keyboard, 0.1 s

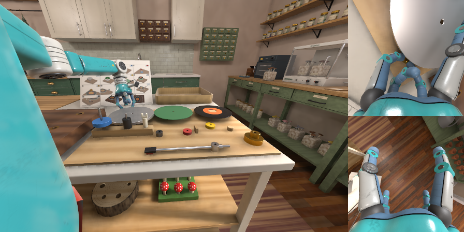R 530 14 -129, 43 87 24, 25 14 -96, 126, tips 0 -73 123, 72 0 123, 0 72 123, -72 0 123. L -239 203 560, 23 90 -37, 47 -43 -77, 73, tips 0 103 101, 13 0 122, 0 17 79, -10 0 121. Base. Head 47 23. Camera 229, 0 39 92, 100 0 0

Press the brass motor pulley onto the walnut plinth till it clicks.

L> a6 w2 x1
